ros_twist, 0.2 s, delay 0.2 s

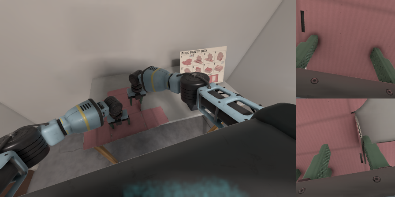R 584 -79 845, -2 12 -99, 4 -99 -12, 55. L 477 47 795, 2 0 -100, -1 -100 0, 90. Base. Head -17 49. Camera 117 -23 1415, 63 -19 -75, -30 -96 0

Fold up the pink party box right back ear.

right_twist: {linear: {x: -0.004, y: 0.085, z: -0.102}, angular: {x: 0.28, y: 0.00, z: 0.00}}
right_gripper: {position: 0.033}
left_twist: {linear: {x: 0.000, y: 0.000, z: 0.000}, angular: {x: 0.00, y: 0.00, z: 0.00}}
left_gripper: {position: 0.090}
cmd_vel: {linear: {x: 0.000, y: 0.000}, angular: {z: 0.00}}
head: {pan: 0.00, tilt: 0.00}
